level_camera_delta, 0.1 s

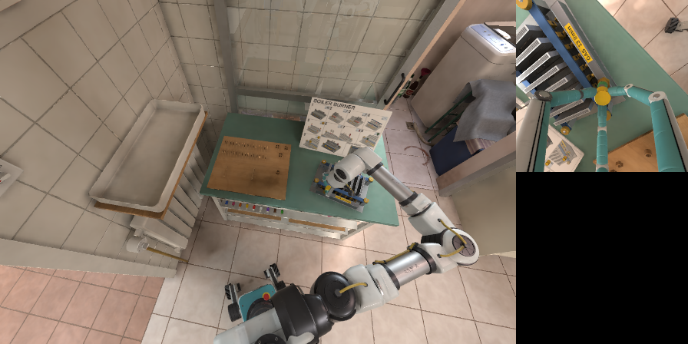R 350 883 420, 10 98 20, -99 10 -2, 20, tips 0 -15 198, 15 9 199, -15 9 199. Base. Camera 987, 0 86 50, 100 1 0

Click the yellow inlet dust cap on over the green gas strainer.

R502519500501500500485t500522492i471483486m530482486 B500500500
